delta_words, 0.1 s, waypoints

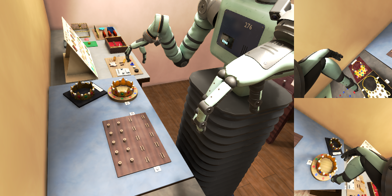R -26 444 872, -1 100 0, -99 -1 12, 60, tips 12 4 104, 20 76 105, 6 76 105. L 129 189 218, 0 100 0, 94 0 35, 81, tips 13 10 103, 18 -89 104, 3 -90 105. Base. Camera 651, 3 61 79, 100 -6 0

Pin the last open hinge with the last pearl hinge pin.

R right 1 up 1 near 3 tipaway 0 open 1t500500500i500500500m500500500 L right 0 tipaway 0 B500500500
